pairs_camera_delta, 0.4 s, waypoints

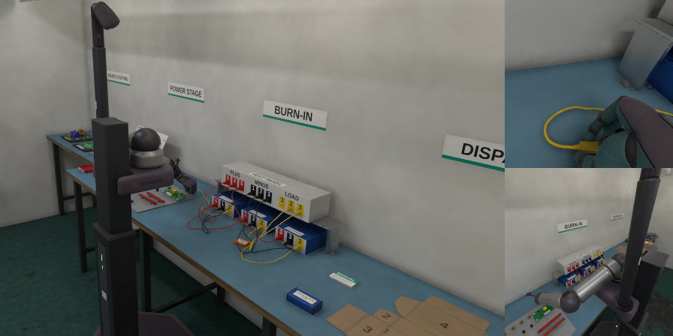R -375 144 2427, -2 77 63, 99 8 -7, 5, tips 16 32 124, 16 62 125, 7 43 74, -10 40 66, -22 39 60. Base. Camera 887, 5 -95 -29

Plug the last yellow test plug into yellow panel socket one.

position x=+2 y=-5 z=-1 rotation rx=-0.2 ry=+0.0 rz=+0.1 grip=-5 thumb thumb_x=+0 thumb_y=+6 thumb_z=-2 index index_x=+1 index_y=-6 index_z=-1 middle middle_x=+0 middle_y=+0 middle_z=-1 ring ring_x=+0 ring_y=+0 ring_z=-1 little little_x=+0 little_y=+0 little_z=+0 | base forward=+0 left=+0 turn_left=+0.0
